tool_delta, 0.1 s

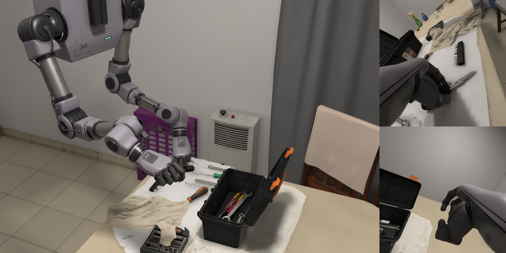R -44 882 1239, 48 87 -6, 69 -42 -58, 10, tips 15 29 108, 22 64 110, 5 44 74, -11 40 66, -27 37 60. L -49 1150 1722, 1 100 0, -12 0 99, 18, tips 15 -31 124, 22 -65 125, 5 -63 126, -12 -43 56, -28 -40 51. Base. Camera 1168, 0 48 88, 100 0 0

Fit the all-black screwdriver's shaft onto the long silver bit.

R500500500500500500501t500500500i500500500m500500500r500500500l500500500 L500500500500500500509t500506500i501493500m500493500r500501502l500500502 B500500500
